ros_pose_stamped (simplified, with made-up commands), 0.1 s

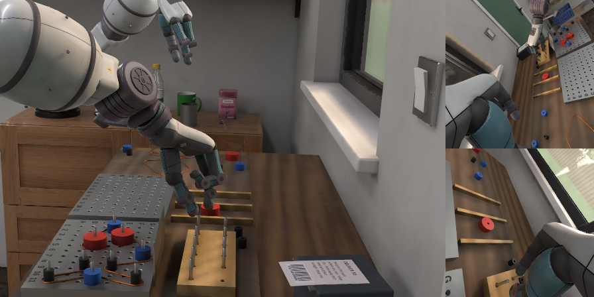R 740 -251 91, 25 -17 -95, 73 67 8, 6, tips 21 39 153, 24 77 155, 8 54 93. L 665 271 299, 19 6 -98, -45 89 -3, 33, tips 21 -21 153, 22 -95 155, 8 -54 93. Camera 770 -1279 463, 1 97 -25, 100 0 4
right_pose: {position: {x: 0.7400, y: -0.2511, z: 0.0909}, orientation: {x: 0.403, y: 0.902, z: -0.024, w: 0.152}}
right_gripper: {position: 0.0064}
right_thumb: {thumb_x: 0.0214, thumb_y: 0.0390, thumb_z: 0.1533}
right_index: {index_x: 0.0236, index_y: 0.0772, index_z: 0.1547}
right_middle: {middle_x: 0.0084, middle_y: 0.0544, middle_z: 0.0929}
left_pose: {position: {x: 0.6653, y: 0.2708, z: 0.2994}, orientation: {x: -0.233, y: 0.967, z: 0.007, w: 0.102}}
left_gripper: {position: 0.0331}
left_thumb: {thumb_x: 0.0214, thumb_y: -0.0209, thumb_z: 0.1535}
left_index: {index_x: 0.0217, index_y: -0.0946, index_z: 0.1548}
left_middle: {middle_x: 0.0082, middle_y: -0.0542, middle_z: 0.0930}

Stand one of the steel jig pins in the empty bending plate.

right_pose: {position: {x: 0.7408, y: -0.2505, z: 0.0839}, orientation: {x: 0.402, y: 0.903, z: -0.021, w: 0.152}}
right_gripper: {position: 0.0068}
right_thumb: {thumb_x: 0.0209, thumb_y: 0.0384, thumb_z: 0.1535}
right_index: {index_x: 0.0231, index_y: 0.0775, index_z: 0.1549}
left_pose: {position: {x: 0.6651, y: 0.2706, z: 0.2995}, orientation: {x: -0.233, y: 0.967, z: 0.006, w: 0.102}}
left_gripper: {position: 0.0329}
left_thumb: {thumb_x: 0.0215, thumb_y: -0.0212, thumb_z: 0.1535}
left_index: {index_x: 0.0215, index_y: -0.0946, index_z: 0.1548}
left_middle: {middle_x: 0.0082, middle_y: -0.0537, middle_z: 0.0932}
